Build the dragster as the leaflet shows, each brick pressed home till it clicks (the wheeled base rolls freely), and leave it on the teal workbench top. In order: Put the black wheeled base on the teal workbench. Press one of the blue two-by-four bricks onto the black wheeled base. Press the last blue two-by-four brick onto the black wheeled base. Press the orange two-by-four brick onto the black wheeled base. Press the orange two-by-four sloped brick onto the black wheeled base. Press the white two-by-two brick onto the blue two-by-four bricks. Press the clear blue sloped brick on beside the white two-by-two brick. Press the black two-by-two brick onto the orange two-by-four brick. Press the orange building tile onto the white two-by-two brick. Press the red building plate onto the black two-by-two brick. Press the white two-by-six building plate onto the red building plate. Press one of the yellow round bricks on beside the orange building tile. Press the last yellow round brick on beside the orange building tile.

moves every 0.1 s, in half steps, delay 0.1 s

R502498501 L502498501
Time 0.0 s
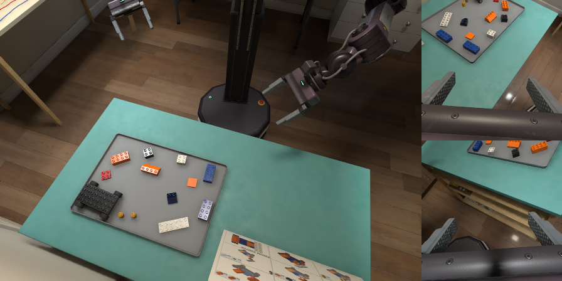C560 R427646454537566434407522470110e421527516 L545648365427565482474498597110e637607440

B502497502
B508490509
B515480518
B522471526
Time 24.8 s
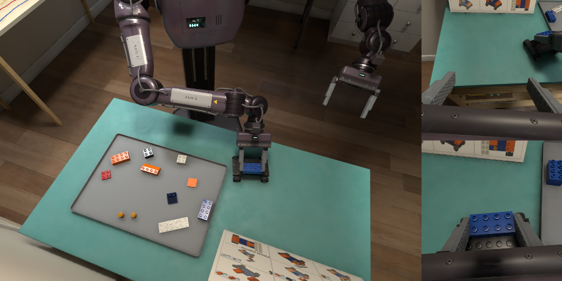C560 R534690331499563423400500502063e446648383 L606655369467564431410500543110e612577486

R498506503
R498512503503502499500
R499510502
R497508501
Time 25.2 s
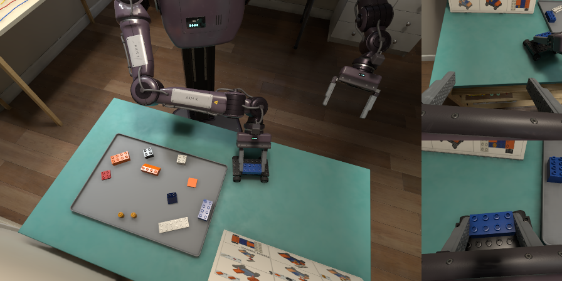C560 R535692331498564423400500503063e447649384 L606655369467564431410500543110e612577486

R496506502
R496508502
R496516502503498499500
R495526504506498499500
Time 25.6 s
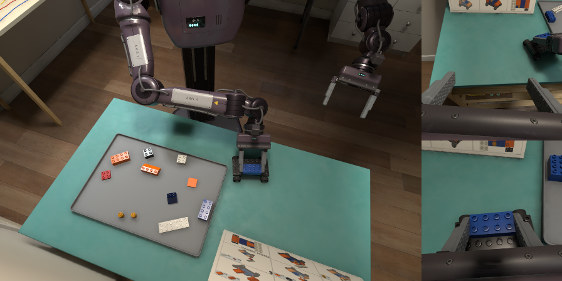C560 R535692331498564423400500503063e447648384 L606655369467564431410500543110e612577486

R494534506507500500500
R493542507
hold
R493544507
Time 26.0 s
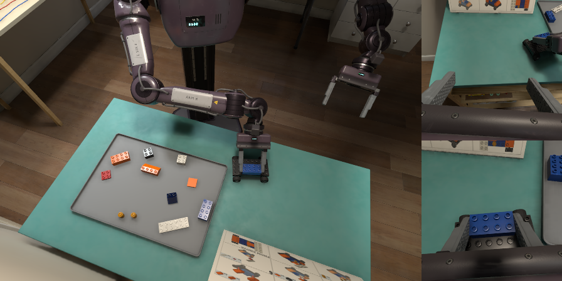C560 R534693332499564423400502503064e447648384 L606655369467564431410500543110e613578486

hold
hold
R494520501505498503500
R496502500502498504500
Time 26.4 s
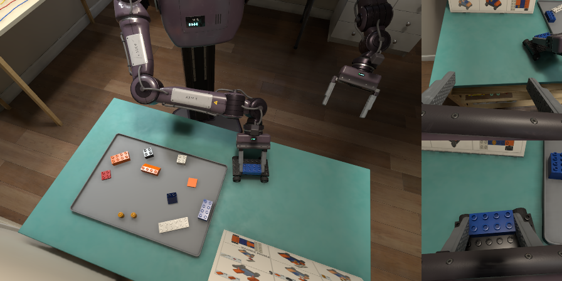C560 R535693332499564423400502503063e446648384 L606655369467564431410500543110e613578486

R497494501
R497486501499500502500
hold
hold
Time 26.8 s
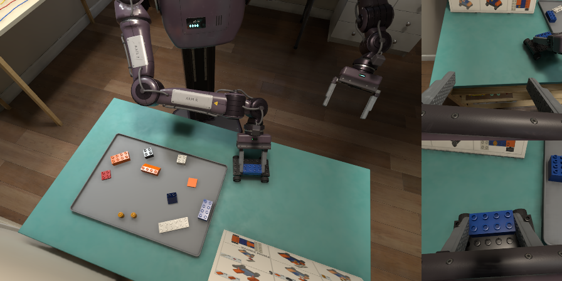C560 R535692331498564423400500502063e446649384 L606655369467564431410500543110e612577487

hold
hold
hold
hold
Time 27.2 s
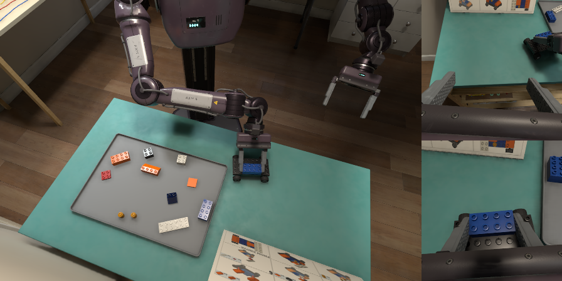C560 R534692331498564423400500502063e446648384 L606655369467564431410500543110e612577486

R499500502502500497500
R499504502505500496500
R497506501
R497506501
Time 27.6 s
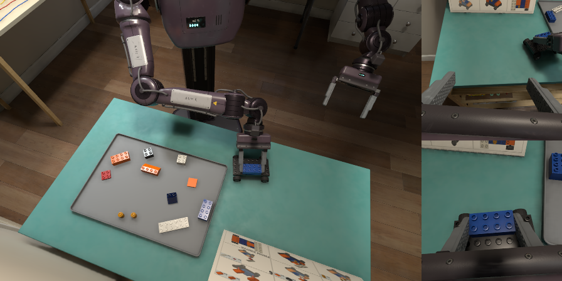C560 R535693331499566425400502502063e446649384 L606655369467564431410500543110e612577486

R499506502
R498506503
R496508502
R496512502503498499500
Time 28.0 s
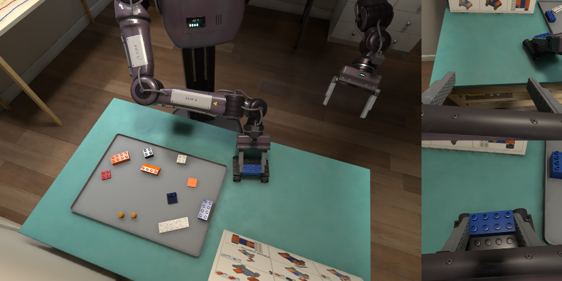C560 R535693331500565424400502502063e446649384 L606655369467564431410500543110e612577486

R496516502
R495518504
hold
R496520502
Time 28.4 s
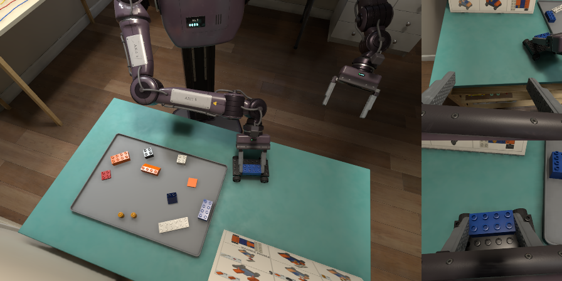C560 R534693331500565424400502502063e446649384 L606655369467564431410500543110e612578486

hold
hold
R495526504507500500500
R494532506
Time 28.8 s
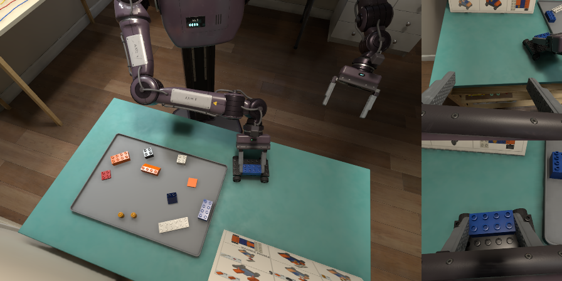C560 R535693331499566424400502502063e446649384 L606655369467564431410500543110e612578486

hold
hold
R494532506
hold
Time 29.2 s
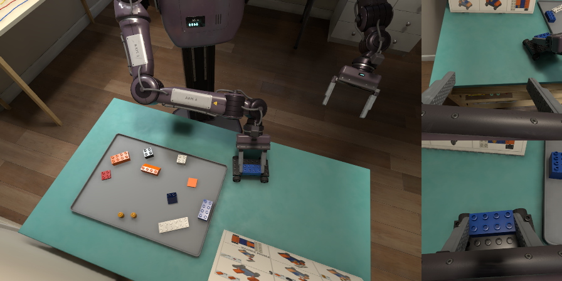C560 R534693331499565424400501502063e446649384 L606655369467564431410500543110e613578486

R494534506
R494538506508498498500
R493544507511498498500
R493546507
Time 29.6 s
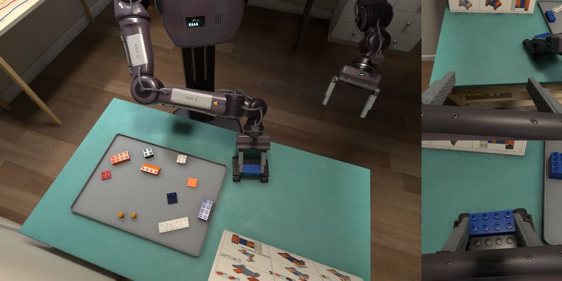C560 R534693331499565424400501502063e447649384 L606655369467564431410500543110e613578486

hold
hold
R497522505502500497500
R497502501496500500510
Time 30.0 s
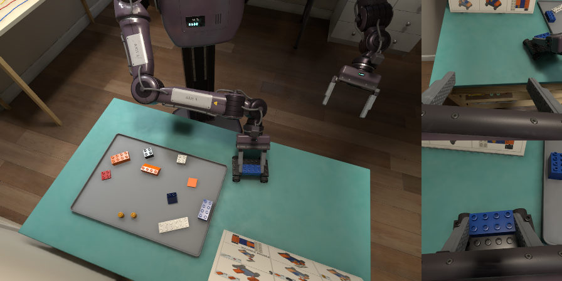C560 R534693331498564423400500502063e447648384 L606655369467564431410500543110e613578486

R499498502498500499509
hold
R494496501501500498500
R496498502
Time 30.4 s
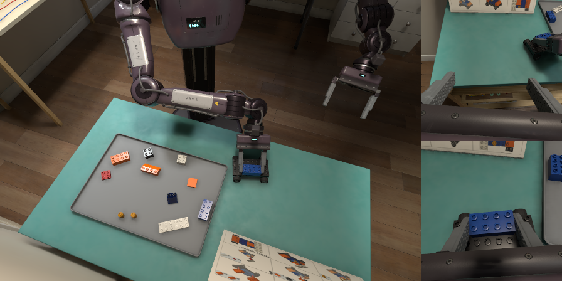C560 R534693331498563422400500502063e446648383 L606655369467564431410500543110e612578486

hold
R499496502
R499482502
R499468502
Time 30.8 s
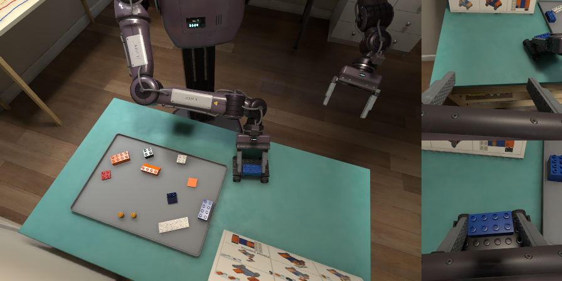C560 R534691331499563423400500502072e446648383 L606655369467564431410500543110e612577486

R496462502
R496464502
R497478501
hold
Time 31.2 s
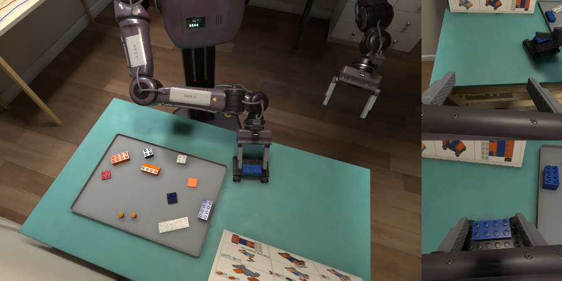C560 R534685331499563423400500502072e446648383 L606655369467564431410500543110e612577486

hold
R497500501498500499460
R497500501498500499460
R499498502500500500460
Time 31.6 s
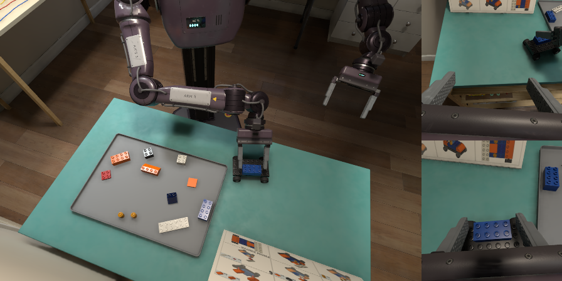C560 R534685331499563422400501502070e446648383 L606655369467564431410500543110e612577486

R498498503500500500460
R498500503500500500460
R497500501500500500471
hold
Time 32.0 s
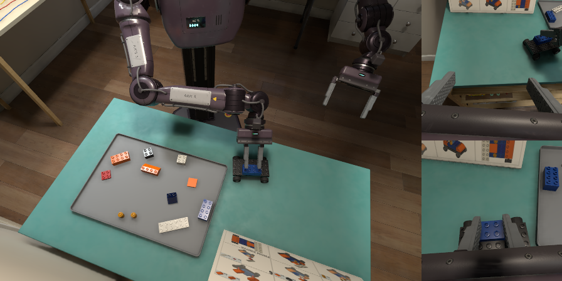C560 R534685331499563422400500502032e446648383 L606655369467564431410500543110e612577486

hold
hold
hold
hold
R498502503
